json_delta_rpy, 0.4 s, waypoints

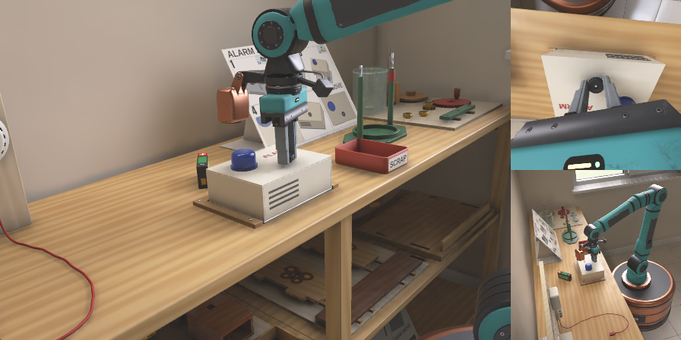R 477 22 91, -1 0 -100, -6 100 0, 26. Camera 84 771 358, 50 -80 -33, -86 -51 -6

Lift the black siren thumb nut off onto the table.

{"arm": {"position": {"x": 0.8, "y": 0.0, "z": 0.0}, "rotation": {"roll": 0.0, "pitch": -0.7, "yaw": 63.2}, "grip": 0.00}}
